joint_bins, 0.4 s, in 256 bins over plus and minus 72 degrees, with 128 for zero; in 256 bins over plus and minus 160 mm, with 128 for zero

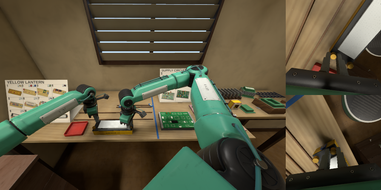R joints 103 52 -108 125 92 -80 -143, 464 -217 71, 0 0 -100, -57 82 0, 17. L joints 86 4 -86 71 -95 91 143, 640 -75 71, 0 0 -100, -97 24 0, 16. Torso joints 508. Base. Camera 126 -55 547, 66 -50 -56, -61 -80 0

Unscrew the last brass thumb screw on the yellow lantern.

129 128 127 128 128 128 92 74 128 128 129 128 127 129 164 73 128 128 128 128
